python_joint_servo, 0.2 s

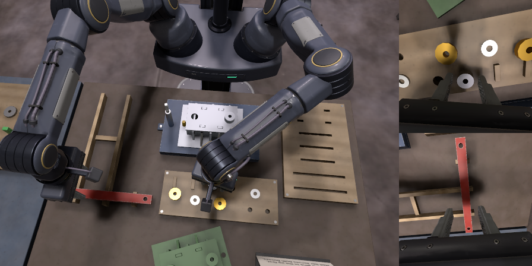R joints 3 52 -1 40 -19 86 -93, 641 -299 148, 1 0 -100, 100 0 1, 46. L joints 2 69 46 65 -63 78 34, 581 22 20, 0 0 -100, -25 -97 0, 47. Torso joints 484. Base. Camera 765 11 801, -40 -5 -91, -10 100 -2
right.servo_j([0.048, 0.902, -0.016, 0.706, -0.337, 1.506, -1.615])
right.gripper.move(0.046)
left.servo_j([0.035, 1.209, 0.800, 1.128, -1.099, 1.370, 0.595])
left.gripper.move(0.047)
torso.move(0.484)
base.move(0.000, 0.000, 0.000)

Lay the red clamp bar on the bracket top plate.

left.servo_j([0.032, 1.210, 0.800, 1.124, -1.097, 1.372, 0.594])
left.gripper.move(0.007)
